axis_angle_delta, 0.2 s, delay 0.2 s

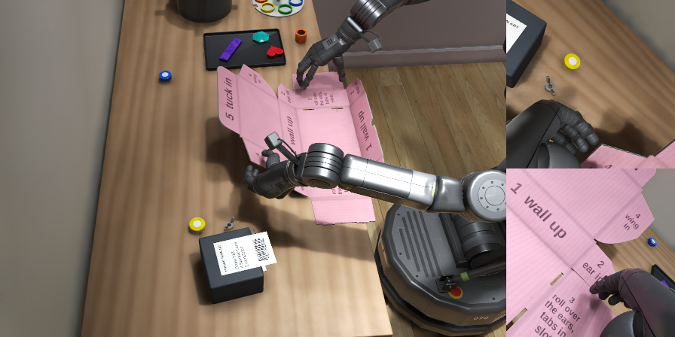R 514 -182 843, 0 0 -100, 98 18 0, 96, tips 15 -9 124, 21 102 125, 4 104 125, -13 103 122, -28 101 104. L 715 155 917, 15 -89 -43, -64 -42 64, 32, tips 15 -23 125, 21 -70 126, 4 -70 125, -13 -71 122, -28 -73 109. Base. Camera 783 905 1836, -5 -62 -78, -100 7 0

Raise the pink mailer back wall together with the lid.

right position: -0.1 -4.9 -2.6; rotation: 0.02 0.04 -1.00 3.3; gripper: 9.6; thumb: 0.0 -0.1 0.0; index: 0.0 -0.1 0.0; middle: 0.0 -0.1 0.0; ring: 0.0 0.0 0.0; little: 0.0 0.0 0.0
left position: 0.2 -3.6 0.1; rotation: 0.16 -0.98 0.10 0.1; gripper: 3.2; thumb: 0.0 0.0 0.0; index: 0.0 0.0 0.0; little: 0.0 0.0 0.0
base: 0.0 0.0 0.0
